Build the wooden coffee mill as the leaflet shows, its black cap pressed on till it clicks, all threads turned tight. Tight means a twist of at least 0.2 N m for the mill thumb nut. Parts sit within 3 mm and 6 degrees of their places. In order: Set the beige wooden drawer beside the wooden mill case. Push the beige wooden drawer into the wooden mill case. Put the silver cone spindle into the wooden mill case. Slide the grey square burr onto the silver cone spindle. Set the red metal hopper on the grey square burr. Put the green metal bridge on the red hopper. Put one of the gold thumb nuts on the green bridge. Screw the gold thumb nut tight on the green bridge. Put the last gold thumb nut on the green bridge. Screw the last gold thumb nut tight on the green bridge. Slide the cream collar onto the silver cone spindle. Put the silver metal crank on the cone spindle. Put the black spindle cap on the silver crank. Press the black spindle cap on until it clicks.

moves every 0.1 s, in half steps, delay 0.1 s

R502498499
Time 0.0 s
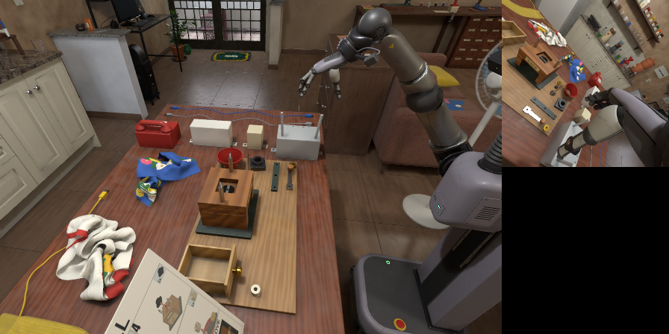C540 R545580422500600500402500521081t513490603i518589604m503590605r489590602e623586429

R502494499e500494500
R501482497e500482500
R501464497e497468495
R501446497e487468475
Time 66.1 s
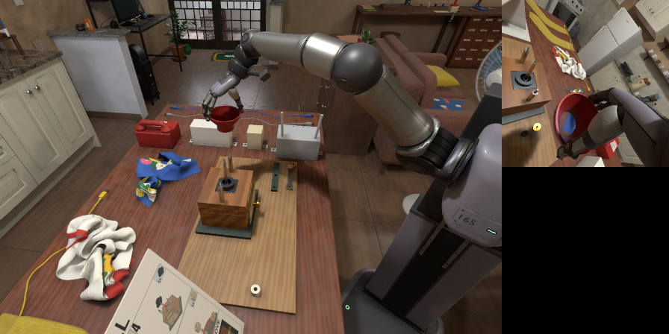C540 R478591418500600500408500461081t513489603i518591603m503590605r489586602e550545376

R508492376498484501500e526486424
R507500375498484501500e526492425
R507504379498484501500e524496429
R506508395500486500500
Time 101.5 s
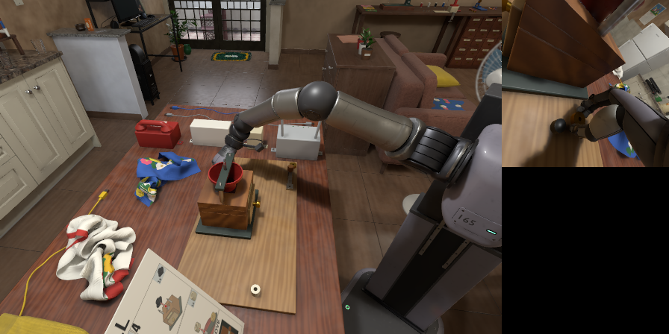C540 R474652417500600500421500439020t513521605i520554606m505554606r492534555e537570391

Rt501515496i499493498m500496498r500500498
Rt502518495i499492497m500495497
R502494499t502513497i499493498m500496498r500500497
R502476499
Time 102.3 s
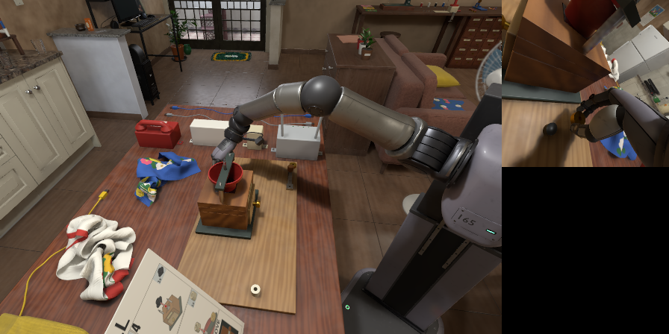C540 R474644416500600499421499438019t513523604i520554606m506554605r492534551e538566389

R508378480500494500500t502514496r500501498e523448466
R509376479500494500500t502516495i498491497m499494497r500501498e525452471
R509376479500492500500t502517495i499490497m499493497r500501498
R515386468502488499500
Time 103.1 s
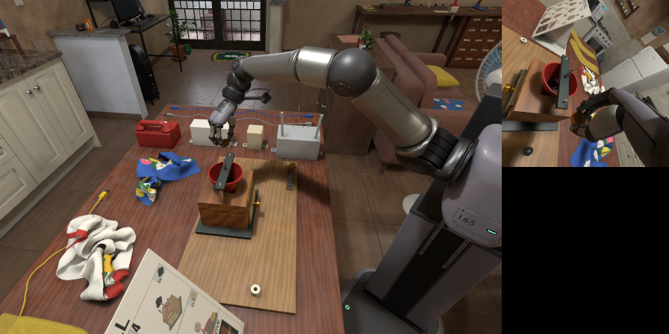C540 R479606405500600500431499427018t513523604i521554605m505554605r492536547e547548378

R519502454500484500500
R509510479
hold
hold
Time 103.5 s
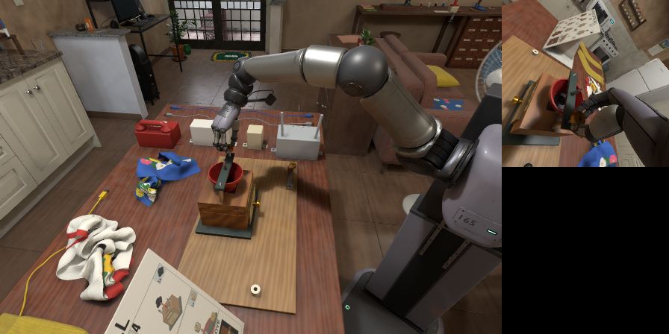C540 R481605397500600500438500421018t513523604i521554605m505554605r492536547e550545372

hold
hold
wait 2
R504504498
R504510495
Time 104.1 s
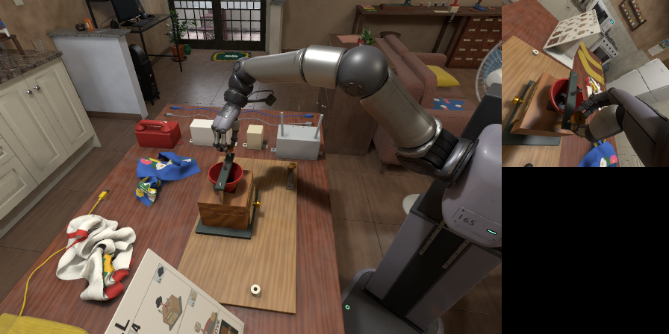C540 R482606397500600500439500421018t513523604i521554605m505554605r492536547e550545372

R504516495
R504516498
hold
R502506499
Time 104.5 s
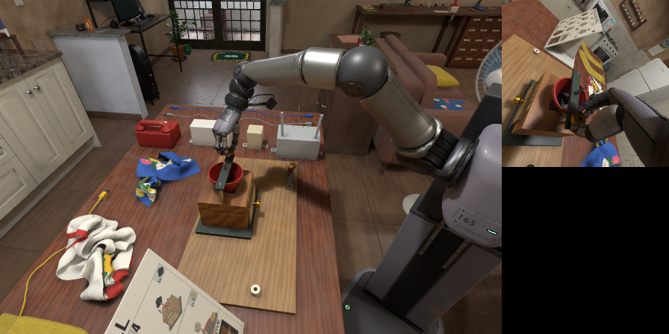C540 R482608397500600500439500421018t513523604i521553605m505554605r492536547e550546372

hold
hold
R501500497500526500500
R501500497500554500500e514490454
R501500497500586500500
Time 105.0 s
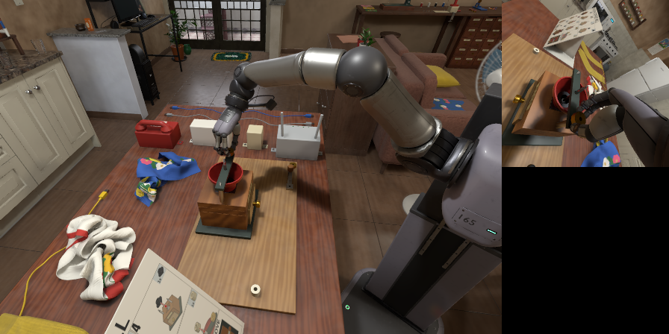C540 R482609397500600500436499423018t512523604i521553605m505554605r492536547e550546372

R501500497502608499500e526500398
R501500497502622499500
R501500497502628499500e521540372
R502500499501628502500
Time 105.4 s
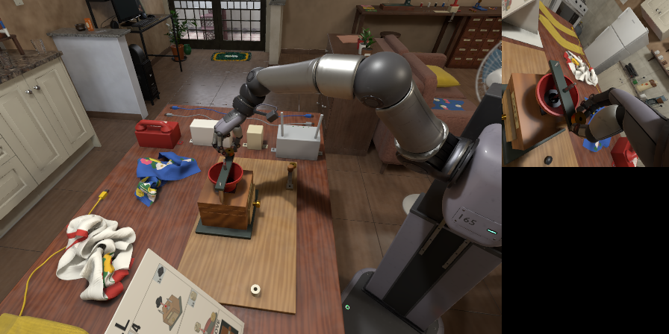C540 R482609397500600500404500472018t512523604i521553605m505554605r492536547e554545356

R502500499501628502500t505517495e503590381
R502500499501628502500
R502500499501628502500
R499500498501628502500t503516495i497490497e468628451
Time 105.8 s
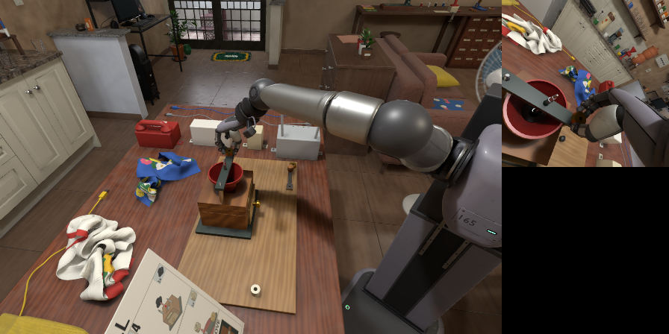C540 R482609397501600500408500538018t513524604i521553605m505554605r492536547e555558335

R500500500502630499500
R502500499502630499500
R502500499502630499500e443568546
R502500499502630499500
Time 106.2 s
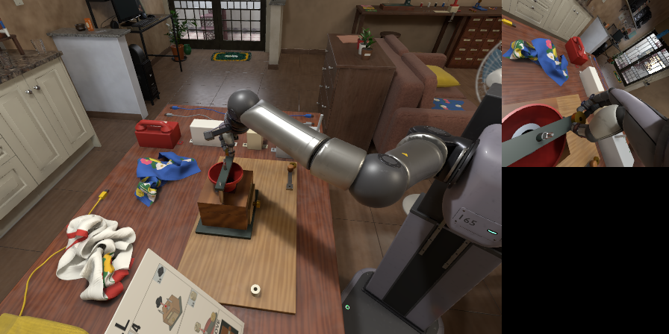C540 R482609397500600499469501595018t513524604i520554606m504554605r492536547e549577331

R502500499502626499500
R504500500502612499500
R504500500502592499500
R504500498502558499500
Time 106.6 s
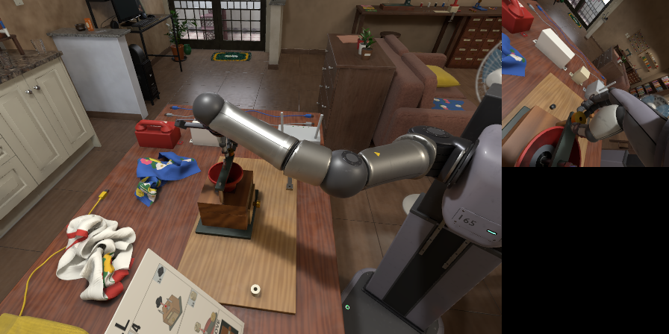C540 R482609397500600500542500591018t513524604i520554606m504554605r492536547e539582344

hold
R504498498499510498500
hold
hold
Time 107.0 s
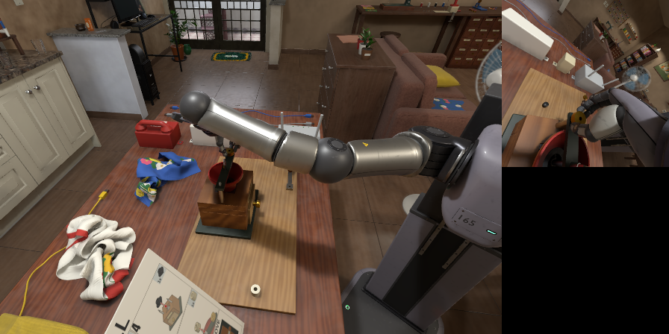C540 R482609397501600501564499577018t514523604i520554606m504554605r492536547e536581351

hold
R502500499500498500500t501512496i499491497m501495498e504490498
Rt500504499i500497499m500498499e504488498
R502500499501496502500t500499500i500501500m500501500
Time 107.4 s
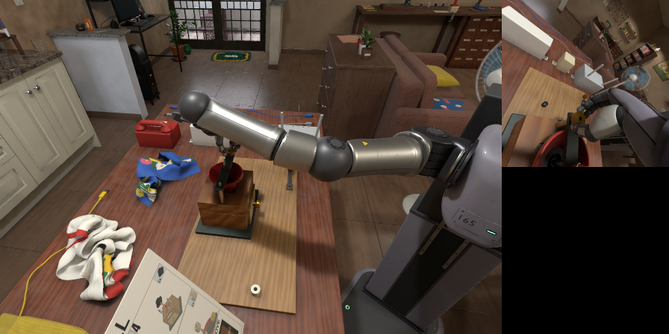C540 R482609397501600500564499577018t514523604i520554606m505554605r492536547e536581352

R502500499500496500500t500498500i499502500m500502500e506492495
R502500499500492500500t500497500i499504500m500504500e505490493
R502498499500484500500t500496500i500504500m500504500e508492485
R502498499500464500500t500498500i500503500m500503500
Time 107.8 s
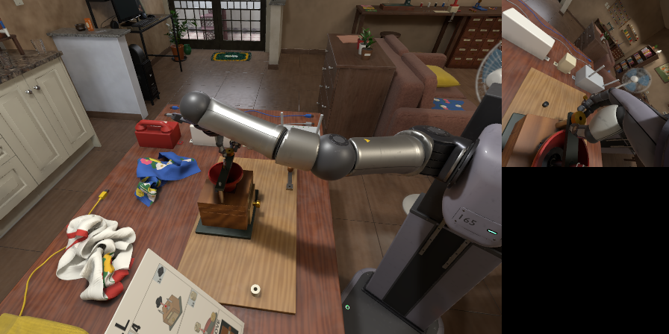C540 R482609397501600500562499579023t514521604i520557606m505556605r492536547e537579350

R504496498500440500500i500503500r500499502
R504498498498410501500r500499504
R504498498498388501500t499500500i500501500m500501500r500498505e560474417
R504496498501376502500r500499505
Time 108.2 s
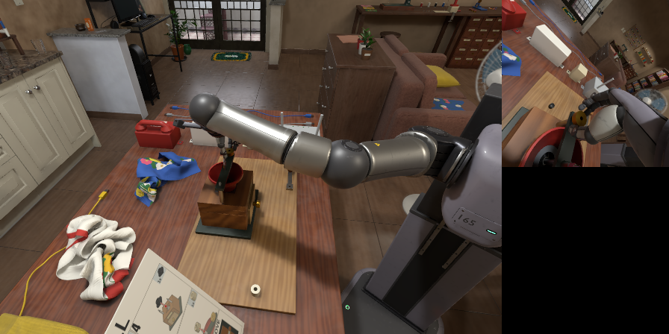C540 R481609397501600500541500591029t513519604i520560606m505559605r492535548e542577341

R504496500503372501500i500499500r500499504
R504496500503370501500r500500503e564404485
R505498502503370501500
R505498502504368503500
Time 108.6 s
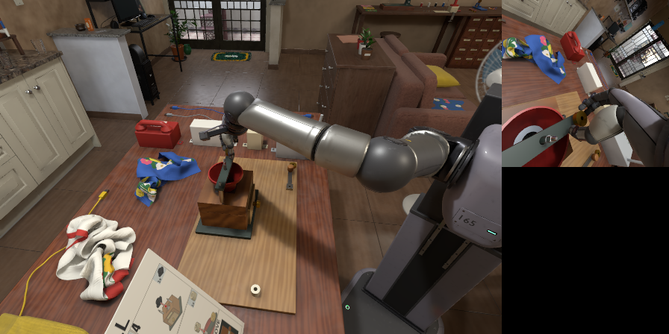C540 R481609396501600499468501595029t513519604i520560606m505560605r492533554e553566332

R504496503504370503500e550346634
R503496501501368502500e542368672
R503496501501368502500
R502498499501368502500e509452669
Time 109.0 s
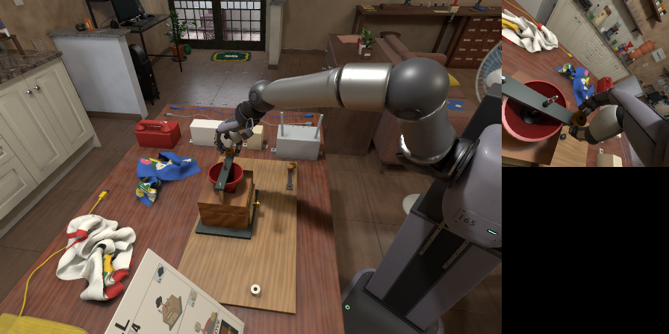C540 R482609397500600500410500544029t513519604i520560606m505560605r492534555e562540351

R501496497501368502500e481496618
R501496497501368502500e454528580
R501496497499368503500e446542578
R502498499499368503500
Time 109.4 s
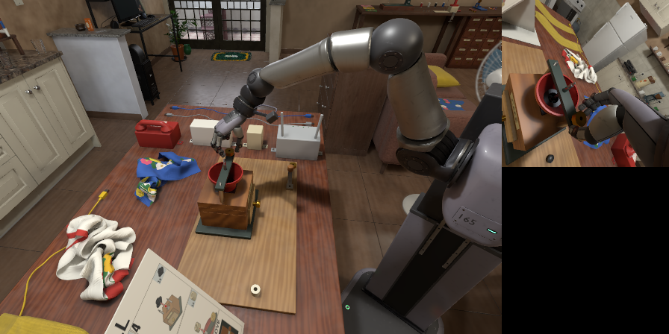C540 R482609397500600500410500457029t513519604i520560606m505560605r492534555e561536375

R503500501498368501500
R503500501500368500500e436580572
R503500501500372500500
R504498500500388500500
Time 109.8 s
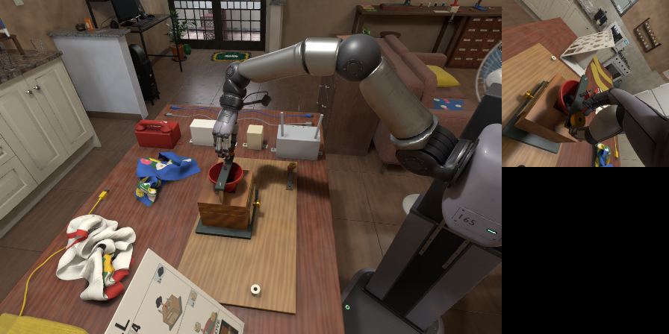C540 R482609397500600500469500405029t513519604i520560606m505560605r492534555e551546389

R504496500500410500500
R505496502500444500500
hold
hold
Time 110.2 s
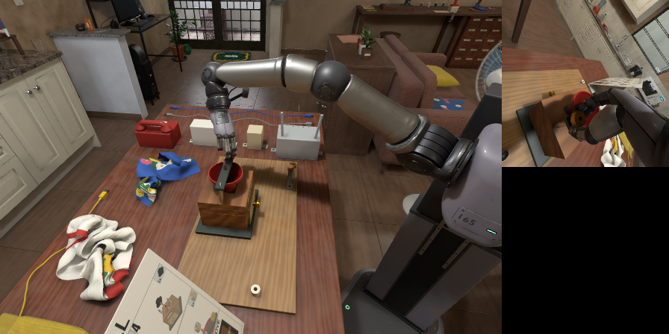C540 R482609397500600500523500403029t513519604i520560606m505560605r492534555e542560394

hold
hold
R501498497t500504500i500495500m501497501
R501498497500502500500t500505500i500494500m501496501
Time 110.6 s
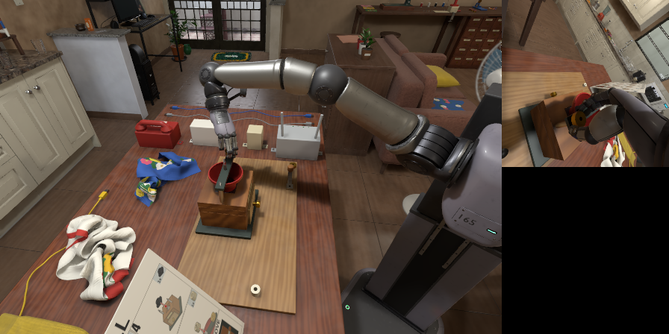C540 R482609397500600500529500404029t513519604i520560606m505560605r492534555e541561394

R501498497500508500500i500494500m500495500
R504498498500516500500t500499500i500498500m500497500
R504498498500536500500t501513496i499493497m500494497r500500499
R504498498500560500500t502523492i498489496m500490496r500500497
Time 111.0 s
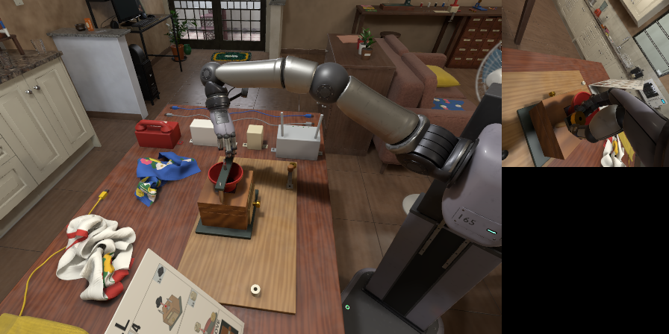C540 R482609397500600500523500403022t513521605i520555606m505556606r492534555e542560394

R503498496500590500500t503527490i498487496m499489495e549424481
R503496496500612500500t504530487i498486495m499487494e555416449
R503496496501626502500t504531486i498485494m499487494r500500498
R501498497501632502500t505533485i498485494m499486494r500500498e554430413
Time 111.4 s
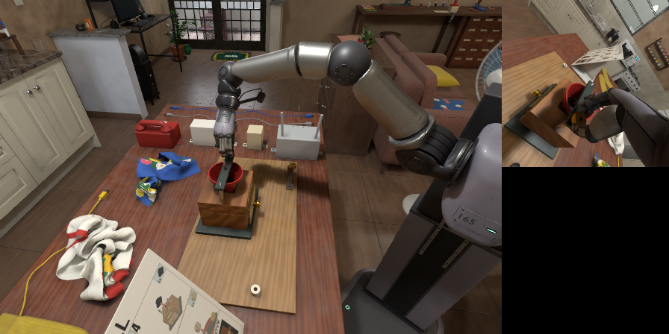C540 R482609397500600499469499405017t512524604i520553605m505554605r492534552e549548391

R501496497501632502500t505533484i498484494m499486493r500500498
R501498497500632500500t505531485i498486494r500500498
R501498497500632500500t505527489i497488495m501489495r500500498e530486372
R500498496500632500500t505522491i497489496m501491496r500501498
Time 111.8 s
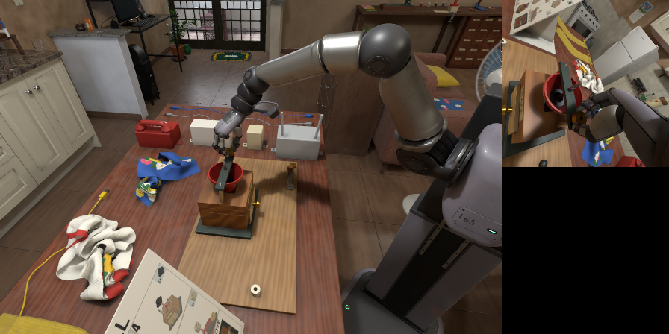C540 R482609397500600500410500456016t511525604i521553605m503554604r492534550e558537375

R500498496502632499500t504520493m501492497
R500498496502630499500t504519493i498489496m501492497r500501499
R500498496503630501500t503518494r500501499
R500498496501630502500m501492497
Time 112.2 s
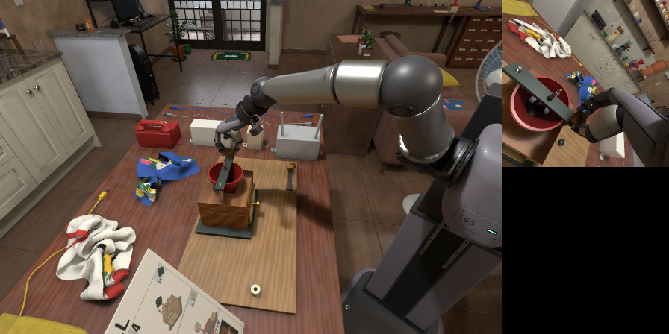C540 R482609397501600500406501533017t512525604i520554605m504554605r492535548e560543349

R500498496501632502500r500501499e458654407
R501498497501632502500t504521492m500491496
R501498497502632499500t505522492i498488496m500490496
R501498497502634499500t505524490i498487495m500489495e434588534
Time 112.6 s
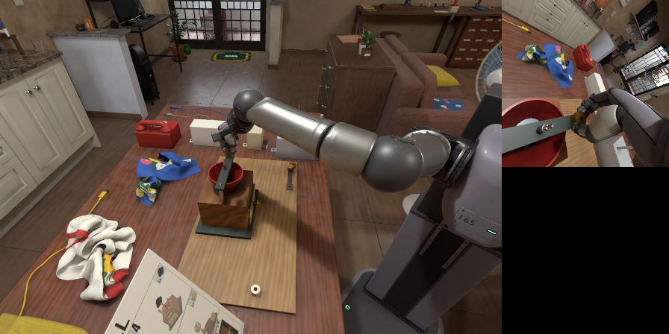C540 R482609397500600499449501586017t511524604i520554605m505555605r492536547e553567331

R501498497502634499500t506526489i497485495m500488495
R502498499502630499500
R502498499502616499500
R502498499501594497500t506524490
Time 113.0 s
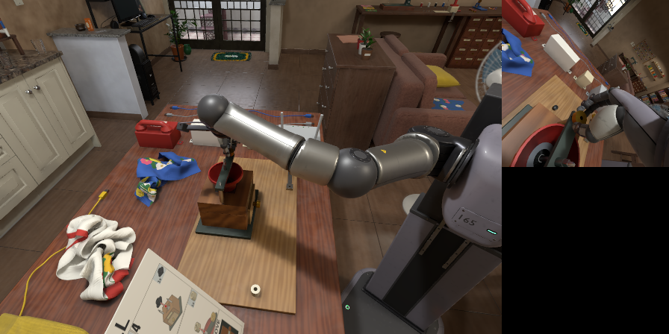C540 R481609397500600500534500594017t512525603i520554605m505555605r492536547e543579339

R504498498499560498500t505523491i498485495
Rt505521492i498486495m500489495
Rt505520492
Rt504519493i497487495m500490496
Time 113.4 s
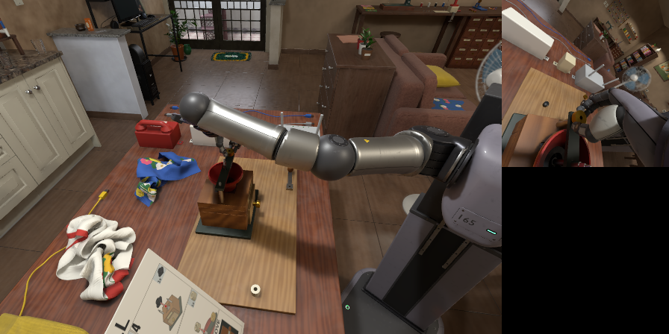C540 R482609397500600501564499577017t513525604i521554605m505555605r492536547e537579350

Rm500491496
R502498499500500500500t502514496i497490497m500493498
Rt501505499i499497499m500498499
R502498499500498500500t500499500i500501500m500501500
R502498499500492500500t500498500i501502500m500502500
R502498499500484500500t500497500i500503500m500503500
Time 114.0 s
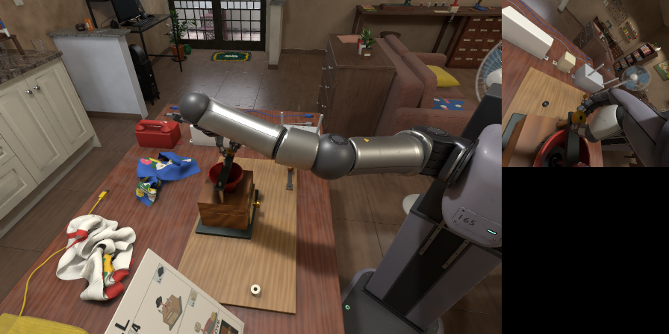C540 R482609397501600500564499577019t513524604i521555605m505556605r492536547e537579351

R502498499500462500500t500496500i500504500m500503500
R502498499500440500500i500503500m500503500
R504498498500410500500i500502500m500501500r500500501
R505496497500388500500i499501500r500499504
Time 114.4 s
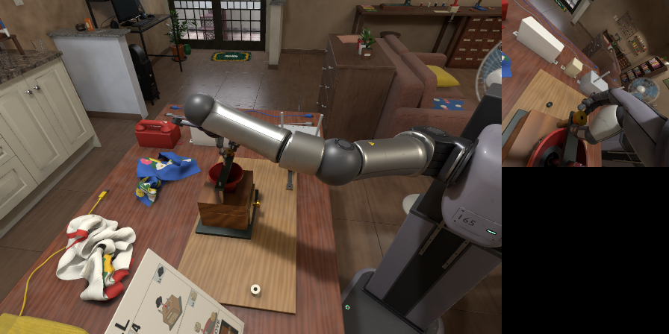C540 R481609397501600500552500585026t513520604i521559605m505559605r492536547e539579345

R506496499500376500500r500499504
R505496502501370502500r500499505
R504498503503370501500r500499504
R504498503504368503500r500499503e560374528
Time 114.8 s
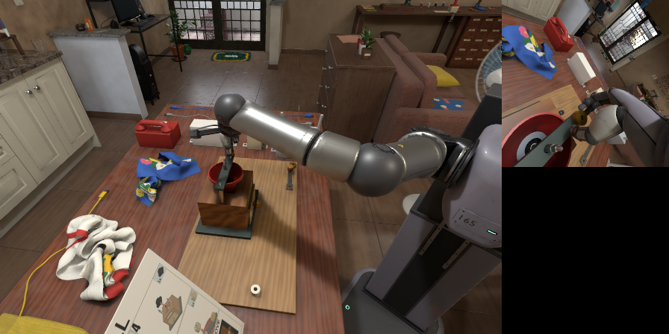C540 R481609396501600499478501598029t513519604i520560605m505560605r492535551e550570332

R505496502504370503500r500499502
R505496502503370501500
R503496501503368501500r500500501e544364680
R502496499501368502500
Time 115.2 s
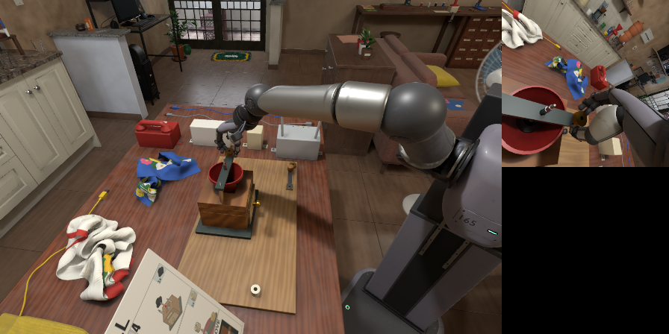C540 R482609397501600500415501553029t513519604i520560605m505560605r492534555e560546343

R501496497501366502500e514452678
R501496497499366503500e484498626
R502498499499368503500e453532574
R499498498499368503500e439546561
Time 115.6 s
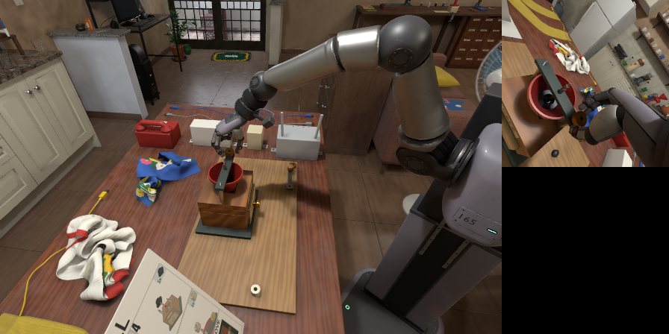C540 R482609397501600500403501476029t513519604i520560605m505560605r492534555e563534373

R502498499501368502500
R503498501501368502500e440566576
R504498503498368501500t500500501
R503498501500372500500
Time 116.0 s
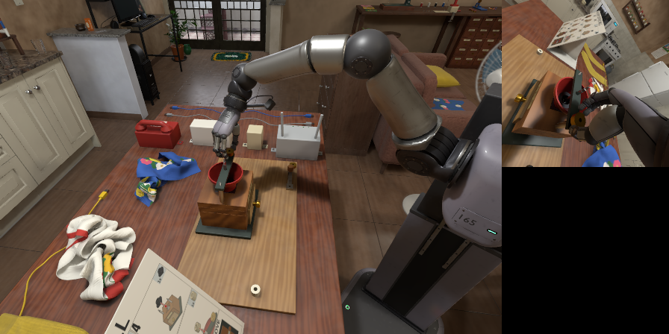C540 R482609396500600500450500413029t513519604i520560605m505560605r492534555e553543385

R503498501500388500500
R504498500500410500500
R504498500500444500500
hold
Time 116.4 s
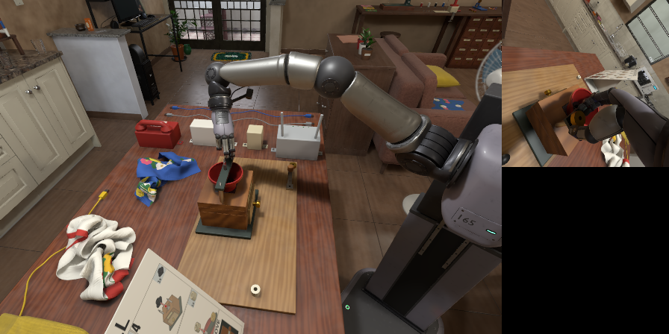C540 R482609397500600500518500402029t513519605i520560605m505560605r492534555e543558393

R504496498500492500500
hold
hold
R502498499500502500500t500506499i500495500m500496500
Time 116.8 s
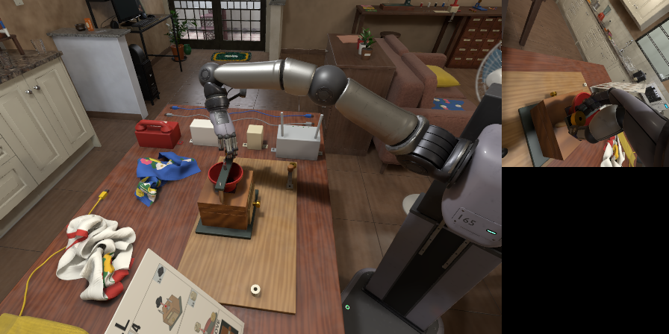C540 R482609397500600500530500404029t513519605i520560605m505560605r492534555e541562394

R502500499500504500500t500507499
R502498499500508500500i500494500m500495500
R504498498500516500500t500501500i500499500m500501500
R503498496500536500500t501513496i499494498m500495498
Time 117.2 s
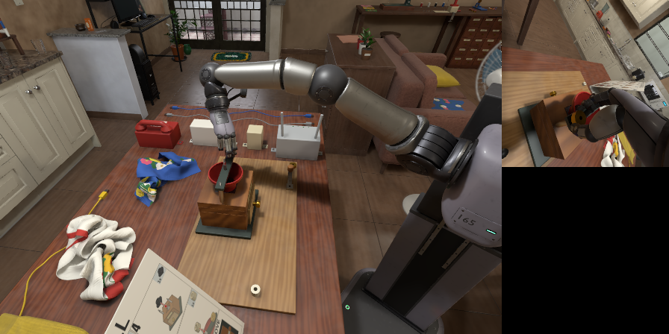C540 R482609397500600500527500404021t513522605i520555606m505556605r492534555e541561394

R503498496500560500500t503529488i498486495m499487494r500500498
R503498496500590500500t506541476i497479491m499480490e549424481
R503496496500612500500r500500498e552416448
R503496496500626500500t507540477i495480491r500500498e553418425
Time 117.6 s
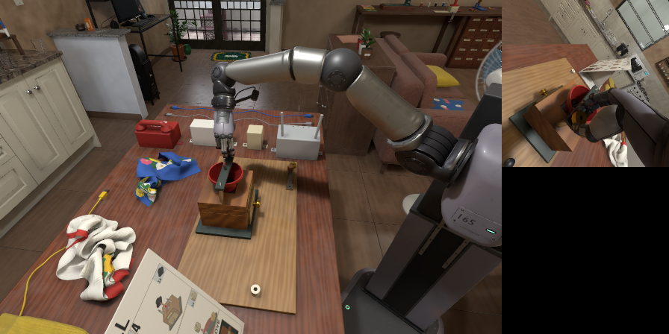C540 R482610397500600500488500401015t511525604i523552605m505554604r492534553e547553393

R502496495501632502500t509536480i494484493m499483492r500500498
R501496497501634502500t510531485i495487495m499486494r500500498e550446402
R499496498500634500500t510525490i497490497m499489496r500500498
R501496497500632500500t510519494i497493498m499492498r500500498
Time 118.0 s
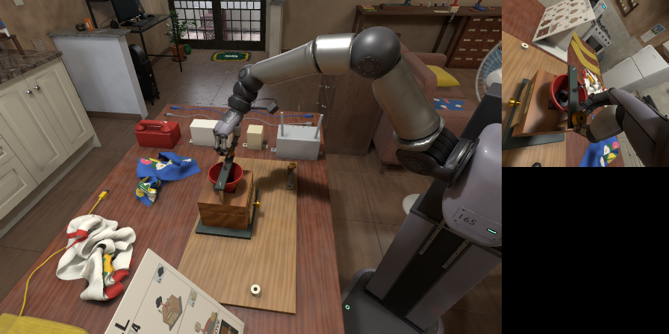C540 R482609397500600500421500438016t509525604i522552605m506555604r492534551e556540379

R501498497502632499500t508514496i497494498m499494498r500500498
R501498497503632501500t506510497i497495498m500496498r500501498
R501498497503632501500t504508498i498495499m500497499r500501498
R501498497501632502500t502510497i498493498
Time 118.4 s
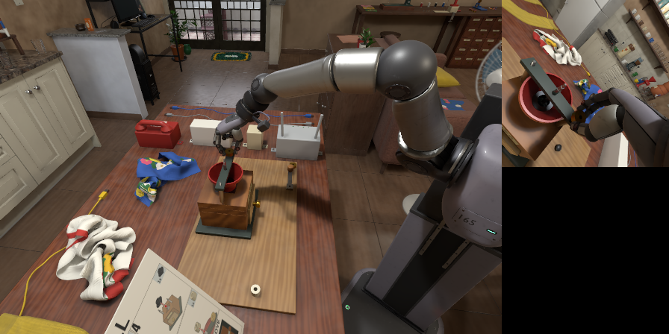C540 R482609397501600500400501504018t514525604i521555605m505554605r492534549e560539356

R500498496501632502500t501518494i498489496m500493497r500501499e465646365
R500498496501632502500t502523491i498486495m500490496
R501498497503632501500t502521493i498488496m500492497
R501498497503634501500t504525490i497486496m500490496e446620492
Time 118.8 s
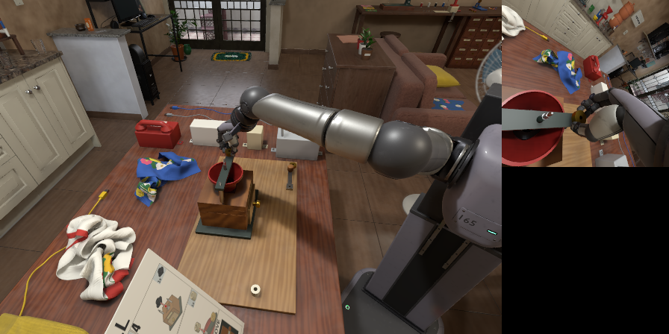C540 R482609397501600499440501580017t513525604i521554605m504554604r492536547e555561333

R502498499503634501500t504528488i497485495m500488495
R502498499503634501500t505529487i497483494m500487494
R503498501501630502500t504526489i497484494m501488495
R503498501500616500500t504523490i497485494m501489495e440518597
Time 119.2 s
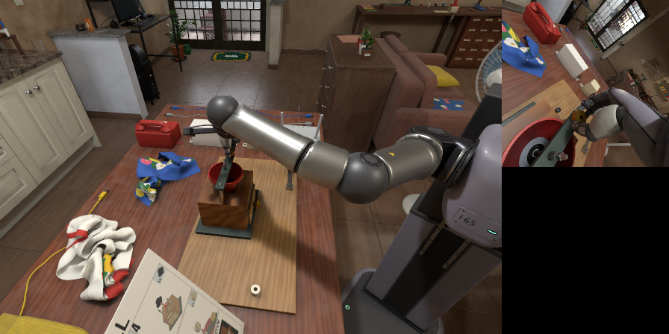C540 R482610397500600500516500599016t513526604i521555605m504554605r492536547e546578335

R504498500500594500500t503521492i497487496m501490496
R504498500499560498500t503519493i498488496m501491497
Rm500492497
Rt502515495i498490497m500494498
